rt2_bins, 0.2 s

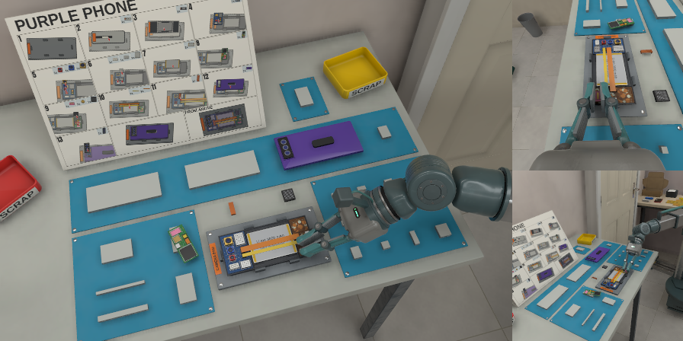R 868 -330 30, 82 0 -57, 0 -100 0, 8. Base. Camera 1011 -22 813, -10 -52 -85, -97 24 -4

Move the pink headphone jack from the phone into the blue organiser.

0 128 127 129 141 128 128 239 128 128 128
